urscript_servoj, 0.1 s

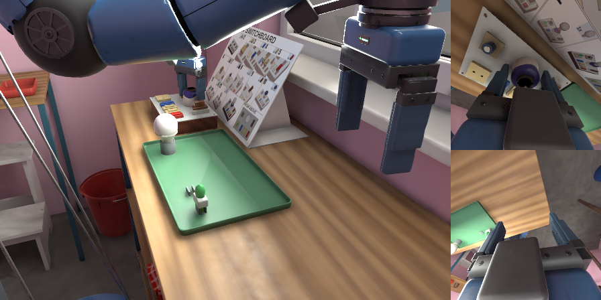R joints 9 26 89 0 -114 -9, 570 -295 279, 0 0 -100, 0 -100 0, 94. L joints 38 15 68 0 -83 2, 428 491 77, 1 1 -100, 64 -77 -1, 69. Torso joints 831. Base. Camera 356 -625 457, 14 87 -46, 99 -17 -2
servoj([0.1602, 0.4518, 1.5462, -0.0001, -1.9981, -0.1601]) # right
rq_move(0) # right
servoj([0.6660, 0.2599, 1.1951, -0.0071, -1.4403, 0.0319]) # left
rq_move(67) # left
set_torso([0.831])
set_base([0.000, 0.000, 0.0000])

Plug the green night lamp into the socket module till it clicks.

servoj([0.6582, 0.2373, 1.2945, -0.0076, -1.5173, 0.0477]) # left
rq_move(157) # left
set_base([0.000, 0.000, 0.0002])
